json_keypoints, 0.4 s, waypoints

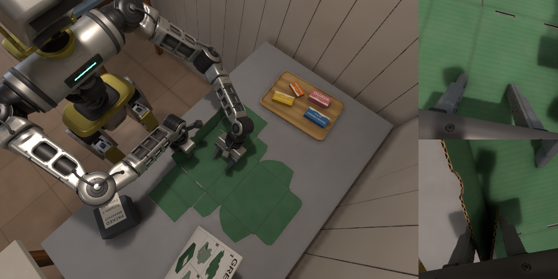R 358 67 47, 10 -1 -100, 99 -9 10, 33. L 496 125 18, -5 -48 -88, -99 10 0, 60. Base. Camera 626 -119 926, -23 30 -92, 79 61 0
{"right": {"points": [346.0, 68.1, 166.2, 331.1, 69.4, 44.2, 384.1, 64.5, 49.4]}, "left": {"points": [501.5, 182.4, 123.3, 456.3, 129.3, 17.8, 535.5, 121.2, 18.1]}, "base": [0.0, 0.0, 0.000]}

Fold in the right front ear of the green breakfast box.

{"right": {"points": [320.2, 69.3, 212.8, 324.9, 68.7, 88.1, 389.9, 62.6, 109.5]}, "left": {"points": [497.6, 182.4, 112.0, 452.5, 130.3, 5.9, 532.0, 122.1, 6.2]}, "base": [0.0, -0.1, 0.000]}
